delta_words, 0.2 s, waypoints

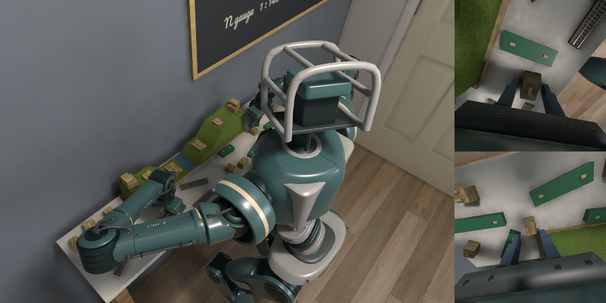R 150 974 1023, -15 98 14, -65 1 -76, 39. L -171 1013 584, -1 100 0, 89 0 -45, 47. Base. Camera 1034, 3 75 66, 100 -3 0

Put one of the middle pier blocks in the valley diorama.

R right 0 tipaway 0 L up 1 tipaway 0 close 40 B500500500
